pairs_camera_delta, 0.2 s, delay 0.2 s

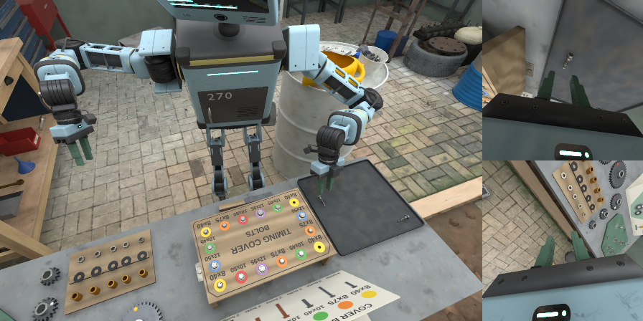R -501 -5 764, 7 90 42, -8 43 -90, 33. L 309 104 886, 8 86 51, 89 -29 35, 31. Base. Camera 838, -2 -64 -77

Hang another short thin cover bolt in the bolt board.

R: position x=+0 y=+0 z=+0 | L: position x=-2 y=+0 z=+27 rotation rx=-3.5 ry=+10.7 rz=+1.0 | base forward=+0 left=+0 turn_left=+0.0
